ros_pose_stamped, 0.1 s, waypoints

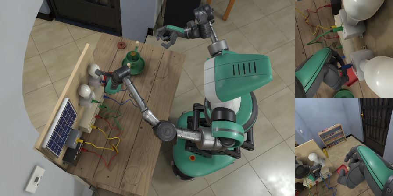R 456 -138 429, 61 53 -59, 66 -75 0, 13, tips 17 27 106, 17 67 108, 6 44 74, -10 40 66, -22 39 60. L 702 5 230, 40 -64 -65, -9 -74 67, 1, tips 18 -35 105, 18 -57 108, 7 -44 64, -10 -42 57, -22 -41 52. Base. Camera 441 635 1423, 3 -43 -90, -99 -14 4
right_pose: {position: {x: 0.4560, y: -0.1380, z: 0.4290}, orientation: {x: -0.834, y: -0.316, z: -0.423, w: 0.158}}
right_gripper: {position: 0.0130}
right_thumb: {thumb_x: 0.0174, thumb_y: 0.0271, thumb_z: 0.1065}
right_index: {index_x: 0.0173, index_y: 0.0667, index_z: 0.1078}
right_middle: {middle_x: 0.0060, middle_y: 0.0435, middle_z: 0.0742}
right_ring: {ring_x: -0.0100, ring_y: 0.0399, ring_z: 0.0660}
right_little: {little_x: -0.0216, little_y: 0.0387, little_z: 0.0599}
left_pose: {position: {x: 0.7023, y: 0.0046, z: 0.2298}, orientation: {x: 0.909, y: 0.034, z: 0.209, w: 0.360}}
left_gripper: {position: 0.0005}
left_thumb: {thumb_x: 0.0178, thumb_y: -0.0352, thumb_z: 0.1054}
left_index: {index_x: 0.0185, index_y: -0.0570, index_z: 0.1077}
left_middle: {middle_x: 0.0067, middle_y: -0.0444, middle_z: 0.0637}
left_ring: {ring_x: -0.0099, ring_y: -0.0422, ring_z: 0.0575}
left_little: {little_x: -0.0218, little_y: -0.0410, little_z: 0.0520}
base: {forward: 0.0000, left: 0.0000, turn_left: 0.000}

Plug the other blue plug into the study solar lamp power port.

right_pose: {position: {x: 0.4564, y: -0.1382, z: 0.4289}, orientation: {x: -0.835, y: -0.315, z: -0.422, w: 0.161}}
right_gripper: {position: 0.0134}
right_thumb: {thumb_x: 0.0179, thumb_y: 0.0276, thumb_z: 0.1076}
right_index: {index_x: 0.0172, index_y: 0.0663, index_z: 0.1077}
right_middle: {middle_x: 0.0058, middle_y: 0.0439, middle_z: 0.0747}
right_ring: {ring_x: -0.0101, ring_y: 0.0398, ring_z: 0.0663}
right_little: {little_x: -0.0213, little_y: 0.0387, little_z: 0.0600}
left_pose: {position: {x: 0.7065, y: 0.0028, z: 0.2294}, orientation: {x: 0.908, y: 0.031, z: 0.210, w: 0.362}}
left_gripper: {position: 0.0004}
left_thumb: {thumb_x: 0.0217, thumb_y: -0.0628, thumb_z: 0.0856}
left_index: {index_x: 0.0255, index_y: -0.0300, index_z: 0.0856}
left_middle: {middle_x: 0.0067, middle_y: -0.0454, middle_z: 0.0627}
left_ring: {ring_x: -0.0100, ring_y: -0.0428, ring_z: 0.0559}
left_little: {little_x: -0.0210, little_y: -0.0404, little_z: 0.0513}
base: {forward: 0.0005, left: -0.0001, turn_left: -0.001}
